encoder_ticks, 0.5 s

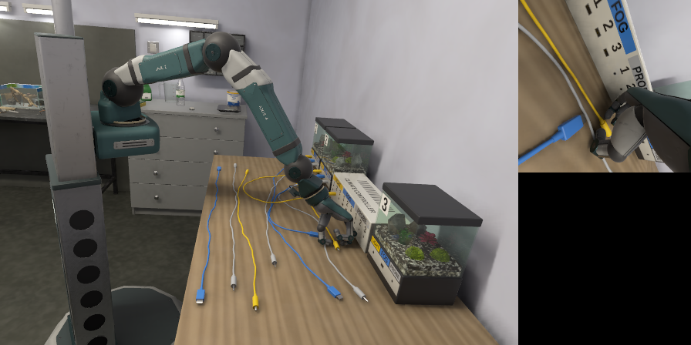R joints 54 63 82 -8 -35, 457 -558 -1, -17 -35 -92, 89 -45 0, 12, tips 17 27 106, 17 66 108, 6 44 74. Torso joints 659. Base. Camera -175 -1076 491, 53 77 -35, 84 -54 8
2662,2762,2983,1962,1648,12,17,27,106,17,66,108,6,44,74,659,0,0,2048

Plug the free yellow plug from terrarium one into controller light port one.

2662,2764,2981,1963,1648,4,17,32,106,18,58,108,6,44,74,659,0,0,2048
